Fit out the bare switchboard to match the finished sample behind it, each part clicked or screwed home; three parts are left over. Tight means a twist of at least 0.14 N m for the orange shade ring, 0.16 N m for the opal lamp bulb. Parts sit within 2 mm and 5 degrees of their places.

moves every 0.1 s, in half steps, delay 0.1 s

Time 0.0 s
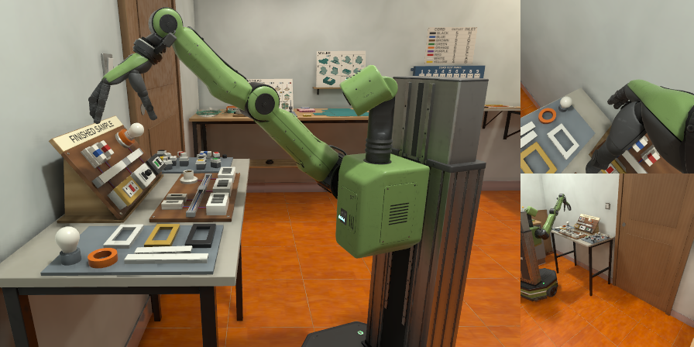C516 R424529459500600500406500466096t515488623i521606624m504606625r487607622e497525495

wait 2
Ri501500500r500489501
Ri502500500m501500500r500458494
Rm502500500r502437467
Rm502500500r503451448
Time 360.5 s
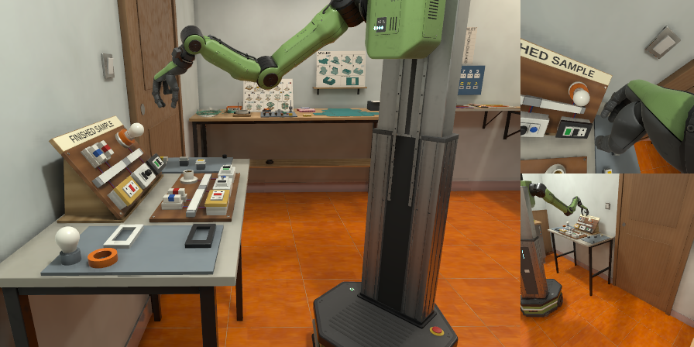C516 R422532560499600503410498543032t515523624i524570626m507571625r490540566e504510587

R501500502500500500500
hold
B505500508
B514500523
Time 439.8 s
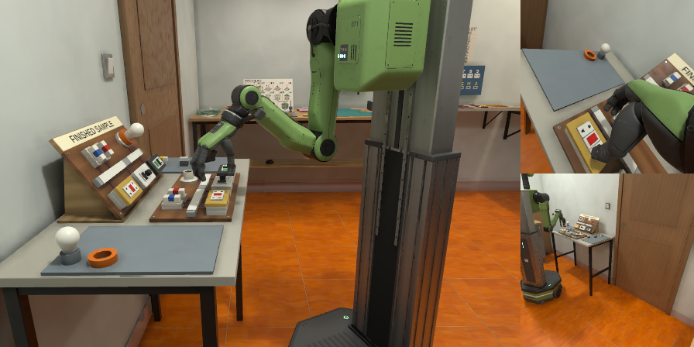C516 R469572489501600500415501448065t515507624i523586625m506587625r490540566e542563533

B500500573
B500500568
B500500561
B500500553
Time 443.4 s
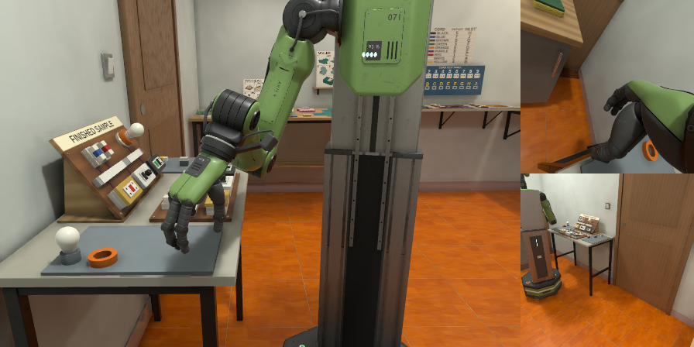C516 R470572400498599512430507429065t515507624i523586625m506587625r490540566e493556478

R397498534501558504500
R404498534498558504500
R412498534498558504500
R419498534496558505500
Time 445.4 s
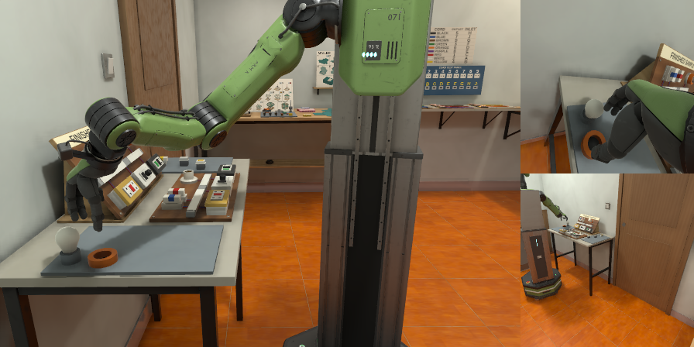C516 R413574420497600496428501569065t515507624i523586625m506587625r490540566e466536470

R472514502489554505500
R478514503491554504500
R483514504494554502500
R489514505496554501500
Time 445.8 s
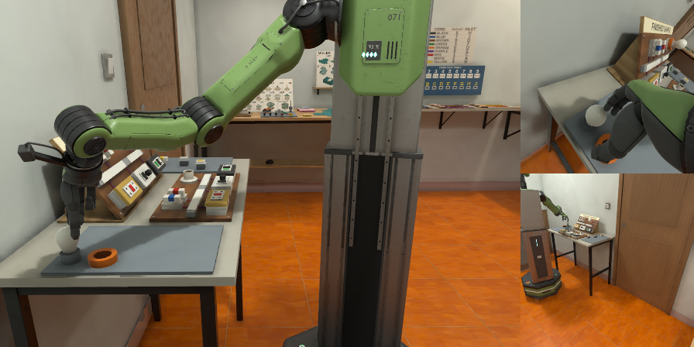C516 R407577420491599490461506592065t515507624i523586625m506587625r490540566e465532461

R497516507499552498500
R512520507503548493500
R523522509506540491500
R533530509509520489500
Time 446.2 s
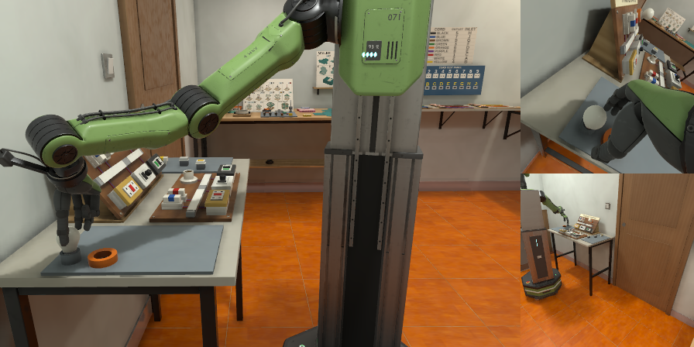C516 R406581421490599493500507600065t515507624i524587625m506587625r490540566e464525450

R538538510509500489500
R536540510506484491500
R531536506504478492500
R519528504501484494500
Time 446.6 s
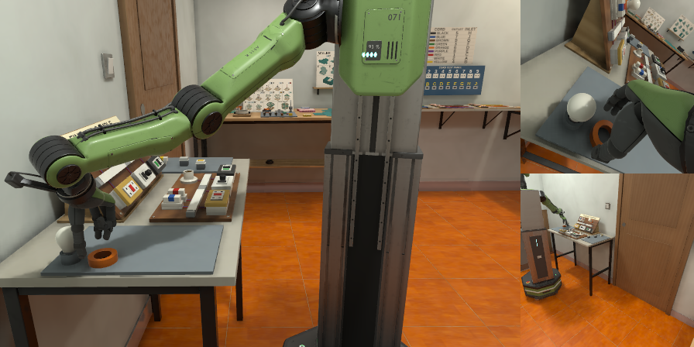C516 R414589423497600499504501600065t515507624i524587625m506587625r490540566e467527448

R510518500501496497500
R504514499499504498500
R502510499500508500500
R500506500500508500500
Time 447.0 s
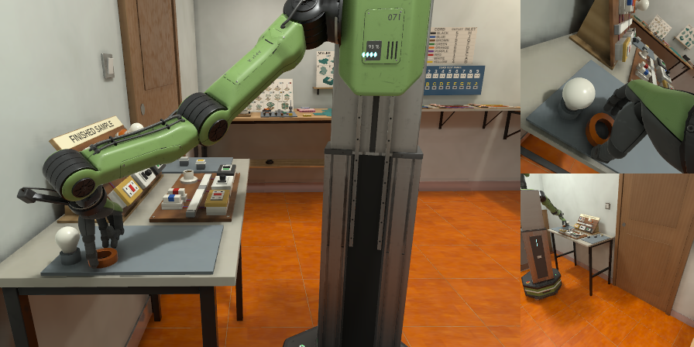C516 R417594424500600500499500600065t515507624i524587625m506587625r490540566e469529448

hold
hold
hold
Rt500505500i500495500m500495500
hold
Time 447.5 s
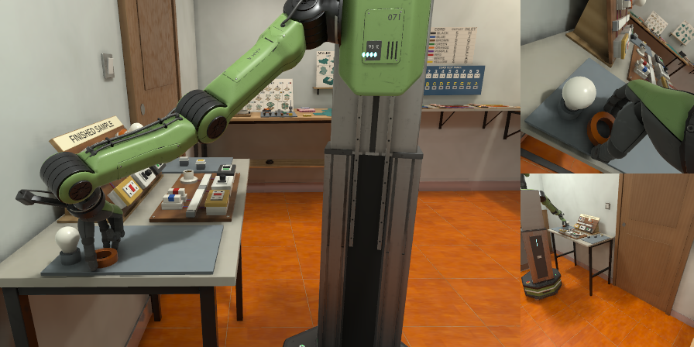C516 R417594424500600500502500600065t515507624i524587625m506587625r490540566e469528447

Rt500505500i500495500m500495500
Rt500504500i500495500m500495500
Rt500504500i500495500m500495500
Rt500499500i500495500m500495500
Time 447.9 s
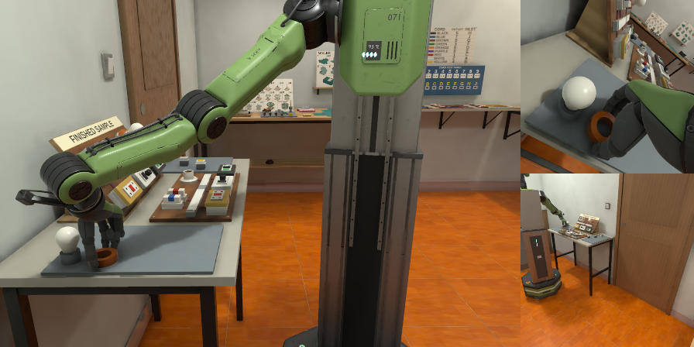C516 R417594424500600500502500600053t515512625i524580625m506581625r490540566e469528447

Rt500503500i500499500m500499500r500500499
Rt500510499i500498500m500498499r500500497
Rt501517498i500496499m500496498
Ri499494499m500494498r500500497
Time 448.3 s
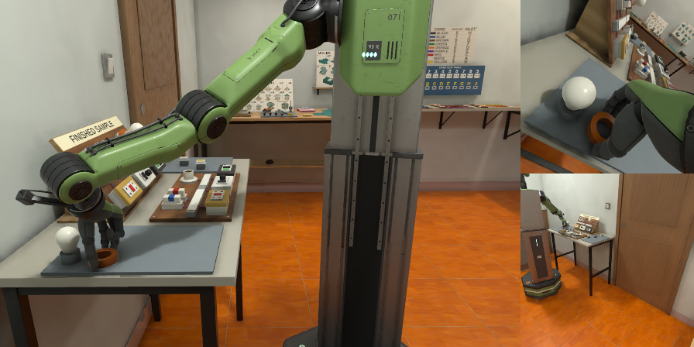C516 R417594424500600500502500600052t515512625i524579626m506579625r490540565e469528447

R492486498t501515498i499491499m500491498r500500497
R475460495497500499500r500500497
R463436492495504496500r500500497
R461424493494508492500m500492499r500500497
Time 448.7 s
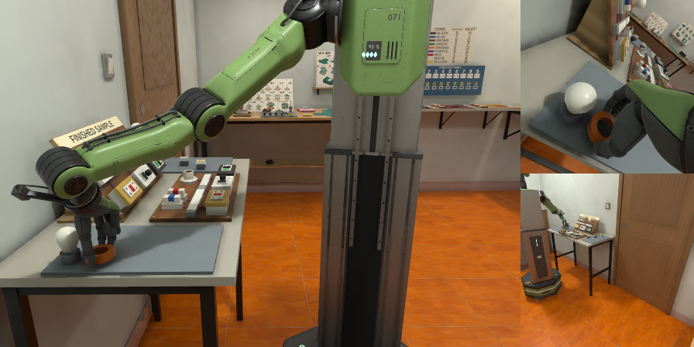C516 R415591423500600499502501600050t515514624i524578625m506579625r490540561e467526447

R457428498493500500500
R445438508494488516500t502515498i499493499r500501498
R444458524496478529500
R458480538502472535500
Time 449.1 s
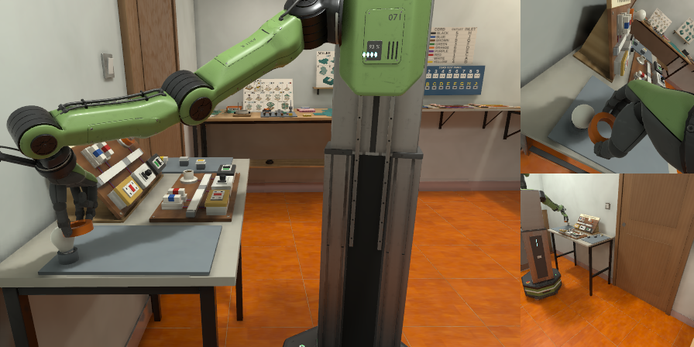C516 R405575422498600494501506600050t514514624i524578625m506579625r490541558e461519447

R481492547508466536500r500501499
R504496555512460535500
R521500556515458529500
R530500547514464520500r500501499
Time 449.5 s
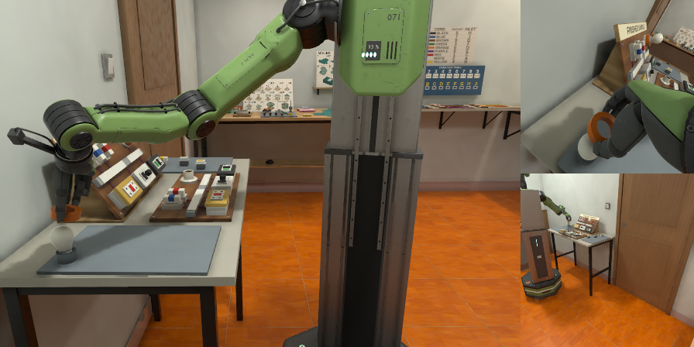C516 R398572432473596495475498597050t515514624i524578625m506578625r490542557e461531470

R524500532511476512500
R512500514
R503502501501498502500
R501500497500500500500
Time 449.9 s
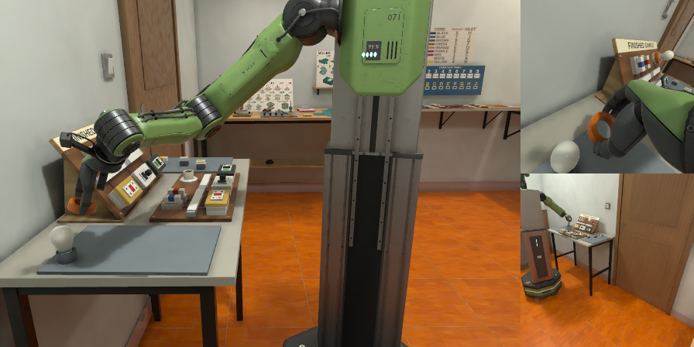C516 R403572440464593496458488590050t515514624i524578625m506578625r490543556e462534486

R502500499
R502498499
R500490500e500490500
R500478500e500478500
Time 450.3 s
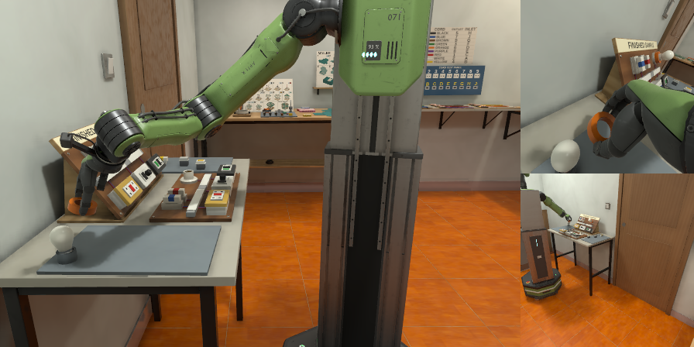C516 R403572440464593496458488590050t515514624i524578625m506578625r490543556e462534486

R500466500e500466500
R501456502e500460500
R501446502e497454499
R500448500e498454501
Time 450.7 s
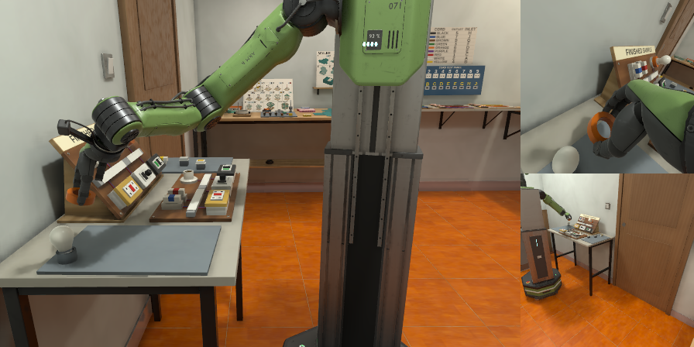C516 R403565440464593496458488590050t515514624i524578625m506578625r490543556e462527485

R500452500e500456500
R500456500e500456500
R501454502e500456500
R501456502e500456500
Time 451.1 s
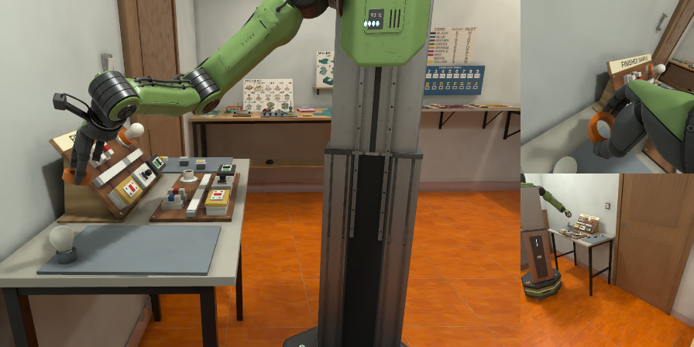C516 R403554440464593496458487590050t515514624i524578625m506578625r490543556e462517485

R500454500e500456500
R500454500e500456500
R500454500e500456500
R501454502e500456500
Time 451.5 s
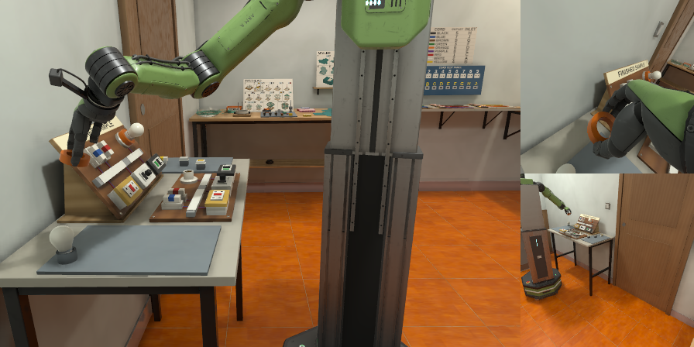C516 R403544440464593496458488590050t515514624i524578625m506578625r490543556e462507485

R503454501e500456500
R501460502e501458502
R500470500e503462501
R500482500e503476501
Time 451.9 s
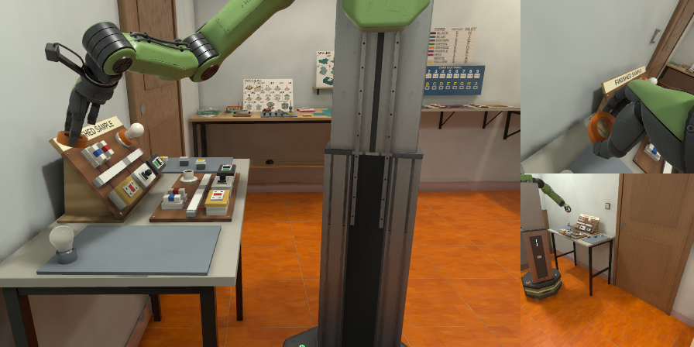C516 R403535440464593496458488590050t515514624i524578625m506578625r490543556e462497486

hold
hold
hold
B498500495
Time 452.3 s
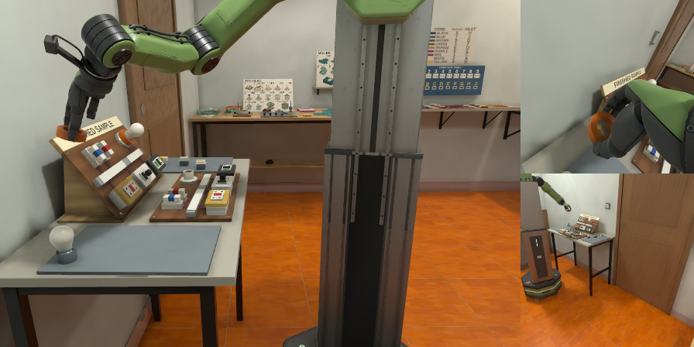C516 R403533440464593496458488590050t515514624i524578625m506578625r490543556e462494486

B495500483
B491500468
B488501455
R500498507 B484501443
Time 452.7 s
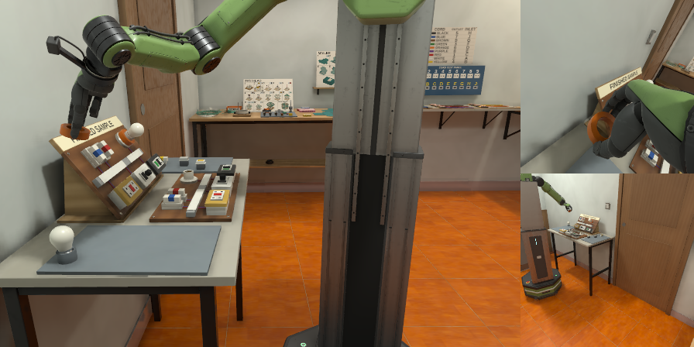C516 R401533449464593498462488592050t515514624i524578625m506578625r490543556e463494492

B481501435
B479501429
R503498501 B479502424
B478502422
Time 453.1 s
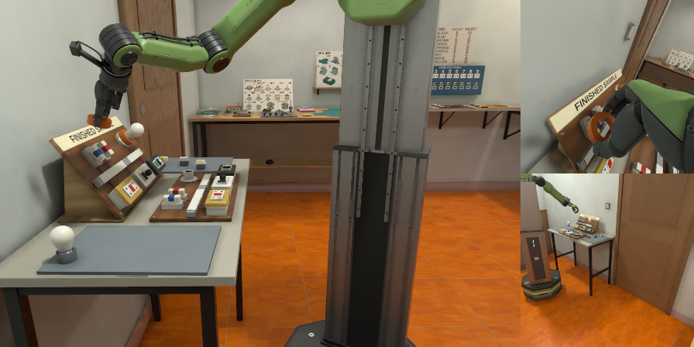C516 R399533488464593504479488597050t515514624i524578625m506578625r490543556e468494520

B478502425
B480502430
B482501437
B485501448
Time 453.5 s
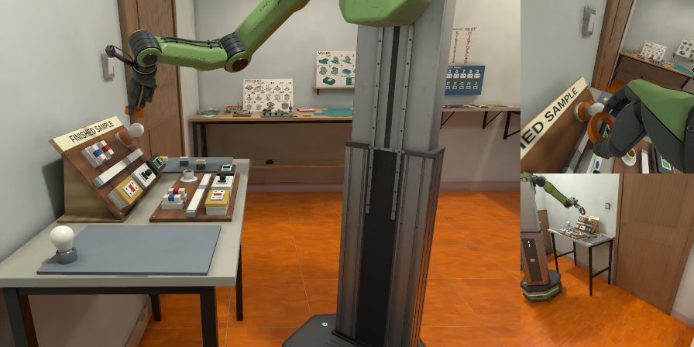C516 R407533536466593512501488599050t515514624i524578625m506578625r490543556e480494551

B488501459
B492501472
R498500497 B496501487
R498500494
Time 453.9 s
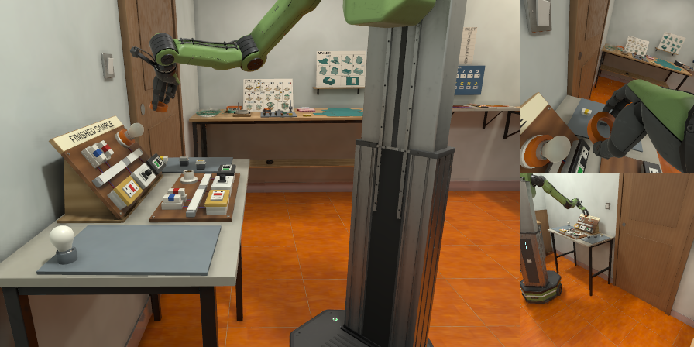C516 R416533562468593516514488598050t515514624i524578625m506578625r490543556e491494567

hold
hold
R501498502
hold
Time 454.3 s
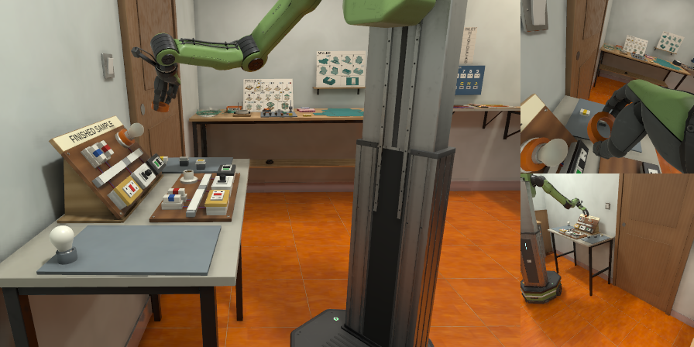C516 R416533562468593516515488598050t515514624i524578625m506578625r490543556e491494568

hold
hold
R501514502502486496500
R502530503504470492500
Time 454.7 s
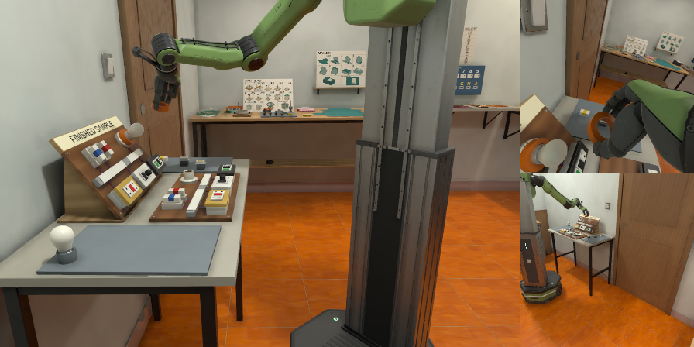C516 R416533562468593516515488598050t515514624i524578625m506578625r490543556e491494568

R505540507508460490500
R508546504508452487500
R512552499507448485500
R514554495507448485500
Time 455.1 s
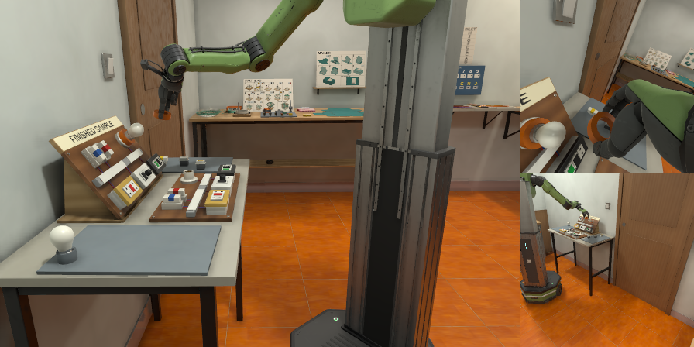C516 R417541563471595512485483597050t515514624i524578625m506578625r490543556e496495574

R520556494506448484500
R525556490506448484500
R528558488506448484500
R534558486506448484500
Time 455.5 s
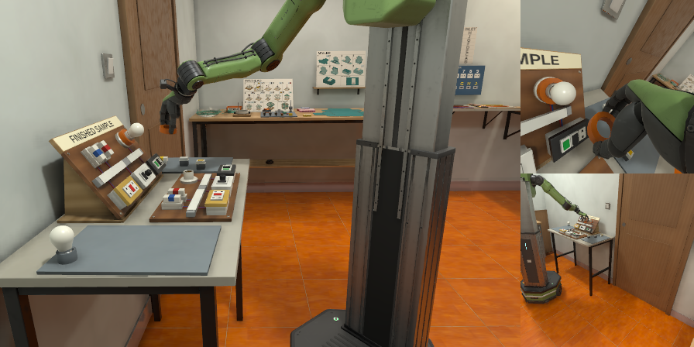C516 R422553562479598508447482583050t515514624i524578625m506578625r490543556e504495581

R540560485504448485500
R544562482501450484500
R540570485500456486500
R534574489498466487500
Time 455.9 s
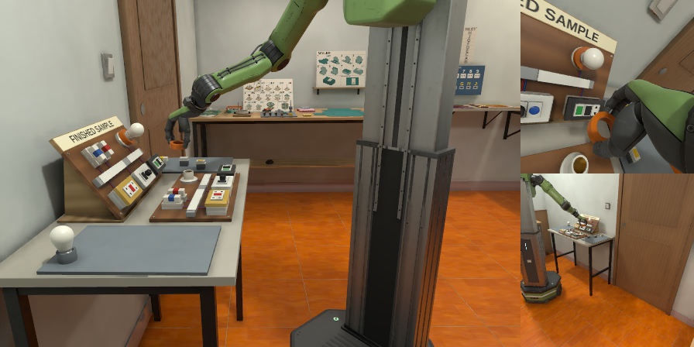C516 R430566559489599505417488555050t515514624i524578625m506578625r490543556e512495586

R523568494498480489500
R509556496497492492500
R502532499498498497500
hold
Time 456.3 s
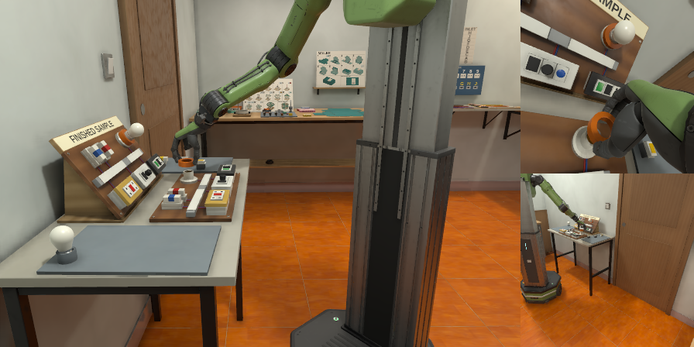C516 R435581557496600502408496540050t515514624i524578625m506578625r490543556e517500582

hold
hold
hold
R504504495497500499500
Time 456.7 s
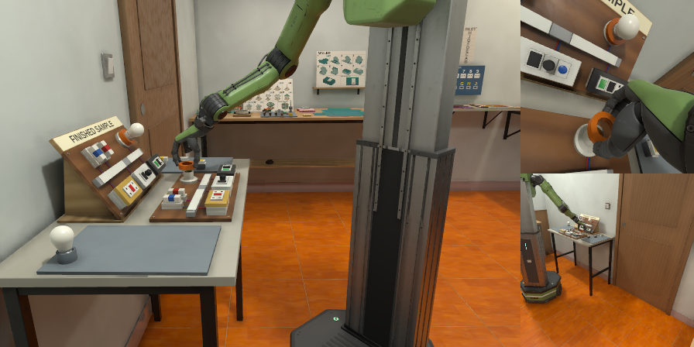C516 R435582557497600502408496540050t515514624i524578625m506578625r490543556e517501582

R506506491
R504504492497502499500
R502500496
hold
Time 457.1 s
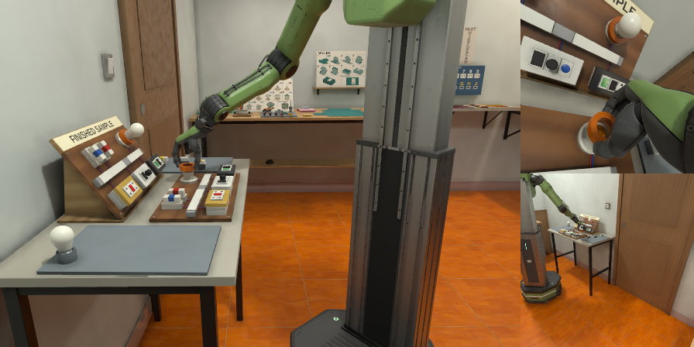C516 R436583556497600500409497540050t515514624i524578625m506578625r490543556e517502581

hold
R500502500
R500504500
R500506500
R500508500
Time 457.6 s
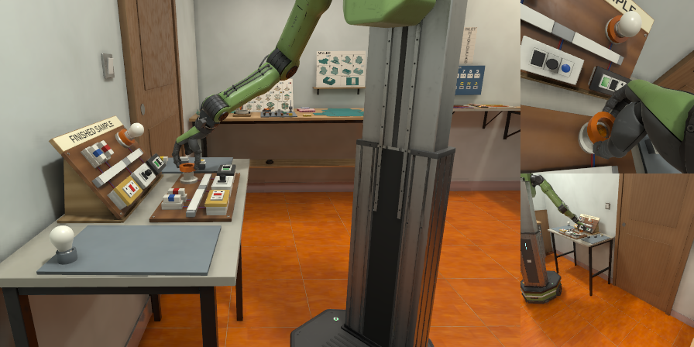C516 R436583556497600500409497541050t515514624i524578625m506578625r490543556e517502581

R500508500500500500500
R500508500
R500510500500500500500
R500510500
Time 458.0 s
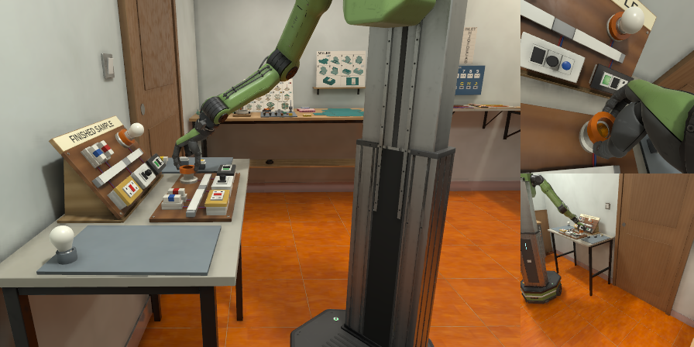C516 R436585556497600499409498541050t515514624i524578625m506578625r490543556e517503580

R502504499500500500500
hold
R500500500
hold
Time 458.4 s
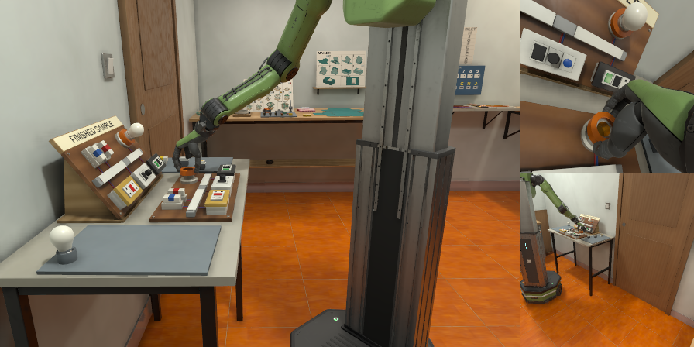C516 R436586556498600499409498541050t515514624i524578625m506578625r490543556e518503579

hold
R500506500
R500510500499500498500
R500510500
